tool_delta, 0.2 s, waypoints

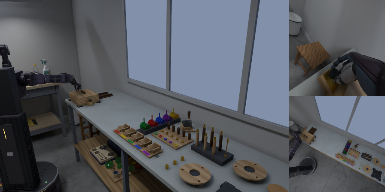R -768 659 2257, 0 100 0, 54 0 84, 6, tips 1 26 104, 24 50 105, 6 37 59, -8 35 52, -18 34 47. Base. Camera 732, -1 31 95, 100 2 0

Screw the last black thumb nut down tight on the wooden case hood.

R500500500500500500494t513513496i494488495m500500500r500500499l500500500 B500500500
